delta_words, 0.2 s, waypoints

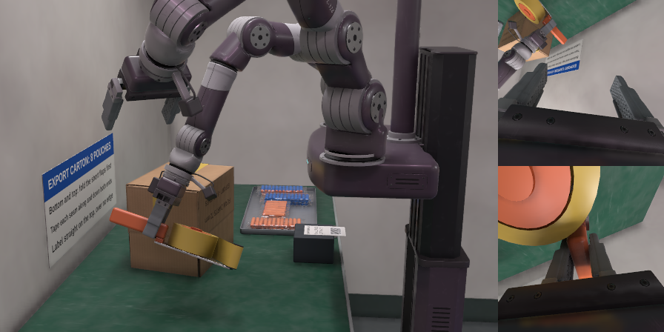R -217 468 1334, -41 87 -28, -4 -32 -95, 26. L -179 158 1012, -38 71 60, -84 0 -54, 94. Base. Camera 658, 0 23 97, 100 0 0

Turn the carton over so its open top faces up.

R right 4 down 11 away 6 tipaway 1 cw 2 tipright 4 close 26 L right 1 near 1 tipaway 0 B500500500
